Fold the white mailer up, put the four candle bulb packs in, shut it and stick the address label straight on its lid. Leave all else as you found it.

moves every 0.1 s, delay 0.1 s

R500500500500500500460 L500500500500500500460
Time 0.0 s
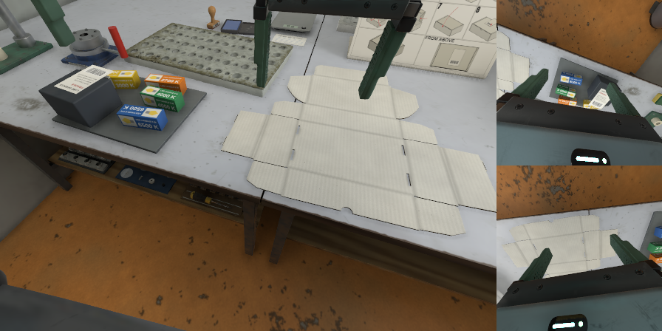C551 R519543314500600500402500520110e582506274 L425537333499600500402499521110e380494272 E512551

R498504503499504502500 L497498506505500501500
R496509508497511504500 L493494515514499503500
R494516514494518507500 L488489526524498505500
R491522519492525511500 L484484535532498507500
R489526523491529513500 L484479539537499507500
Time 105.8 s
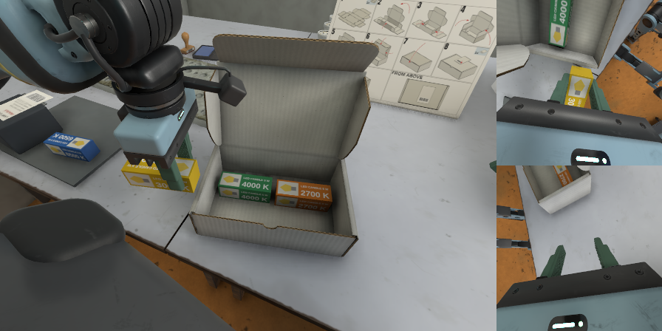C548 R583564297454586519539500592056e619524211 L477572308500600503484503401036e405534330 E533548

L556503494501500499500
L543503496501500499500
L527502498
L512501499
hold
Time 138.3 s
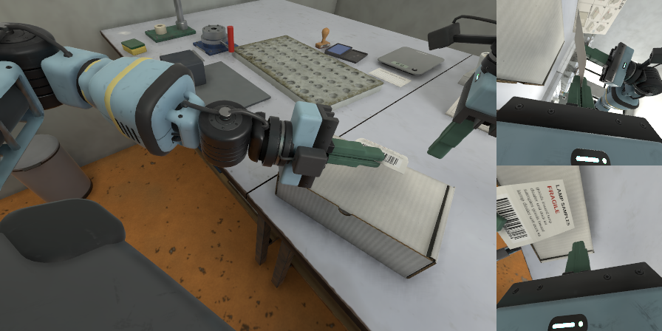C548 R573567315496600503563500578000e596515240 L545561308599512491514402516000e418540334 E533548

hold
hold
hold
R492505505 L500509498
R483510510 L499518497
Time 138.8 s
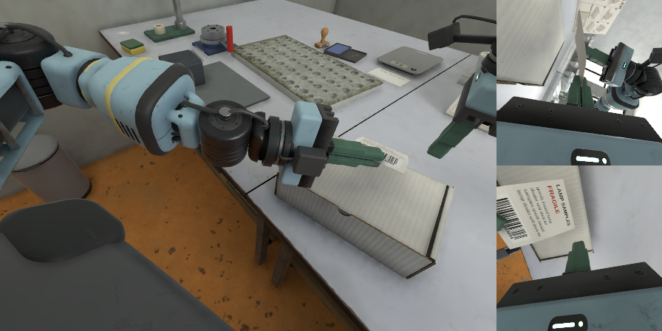C548 R573567316496600503563500577000e597515240 L545561308599512491513402516000e418540334 E533548

R479512513 L498522498
R481510514 L499520499
R482510514501501500500 L499519498
R483511513 L498517498
R483513512 L497518497499500500500
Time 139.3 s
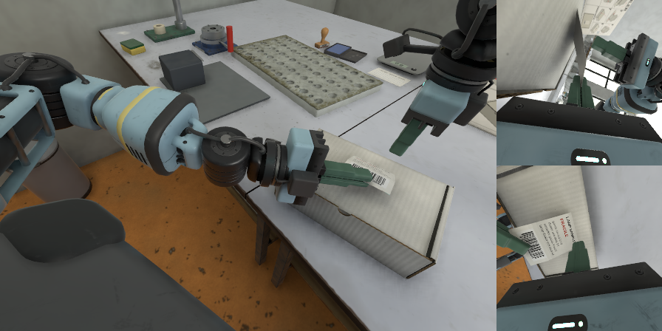C548 R562573323496600504564500577000e590518247 L545572306599512491513402515000e418550334 E533548

R485514512 L497517497
R488516509 L497514497
R492517506 L498511498
R497516503 L499507499
R499514501
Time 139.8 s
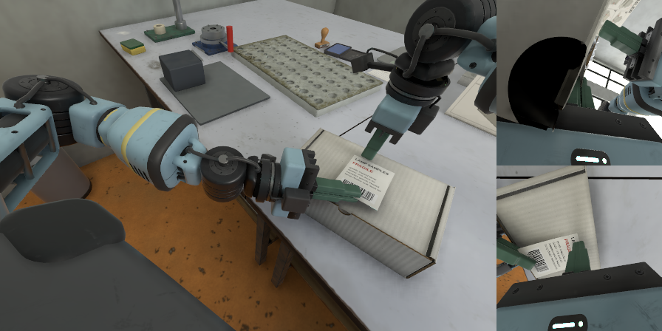C548 R556581328496600504564500577000e584523253 L543580305599512491513402516000e417558333 E533548

R500508500
hold
R500505500
hold
L500500499500500500510
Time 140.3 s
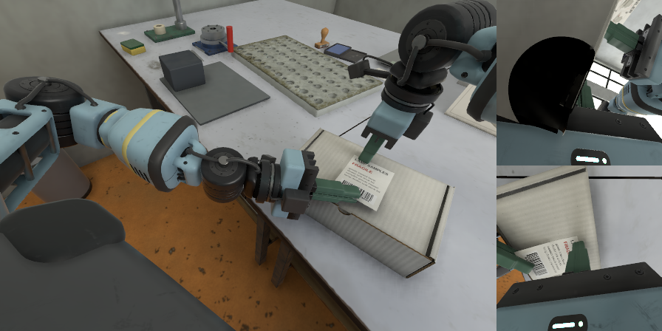C548 R556583328496600504564499577000e584524254 L543580305599512491513402516000e417558333 E533548

hold
hold
hold
L498502498
L491501489
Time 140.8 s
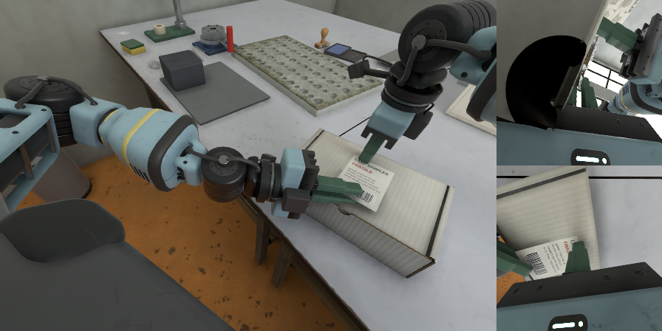C548 R556583328496600504564499577000e584524254 L543579305599512492513402516009e417558333 E533548

R501504501 L484500480
R502504501 L480501476499501501500e489496497
L481505477e489500497
R502504501500501500500 L489515487e492512496
L497525496e497521495
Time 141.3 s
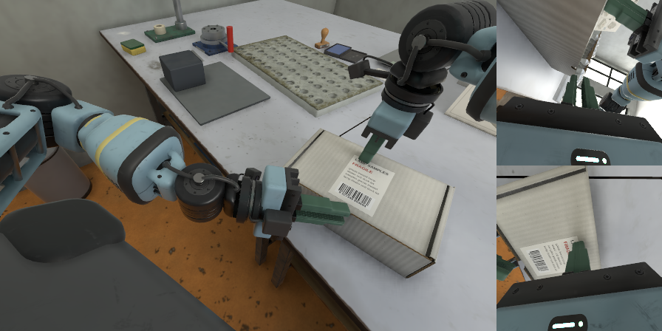C548 R556583328496600504564500577000e584524254 L535580295599512491514402516010e412557332 E533548

R501504499 L503523504e500518496
R499504497 L506515507
R494504492 L505508506
R490505486
R487505484
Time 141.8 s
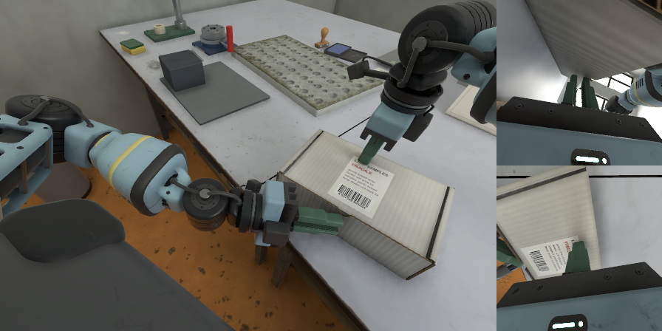C548 R554583326497600504565499576000e585523253 L536589296599512490514402516010e412565330 E533548

R487505485e504493495
R486505485e504496496
R485505484e505499496
R486505484e504497496
R487505485
